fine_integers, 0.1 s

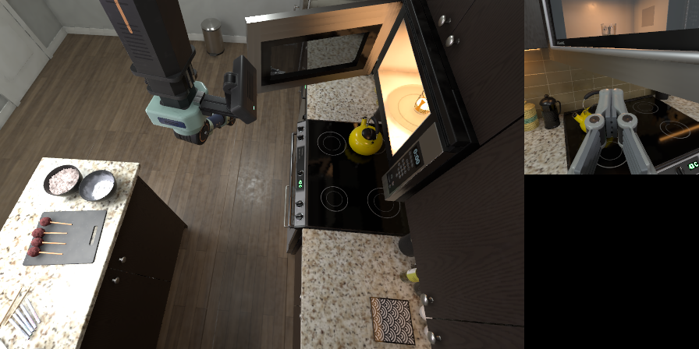R 278 522 1338, 96 -21 16, -21 -98 0, 0. Base. Camera 443 -550 2277, -12 44 -89, 97 25 0
27832,52218,133827,19245,-2022,22638,0,0,0,0

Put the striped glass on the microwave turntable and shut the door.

27630,50798,139247,19479,-3325,21071,0,16,-5,1
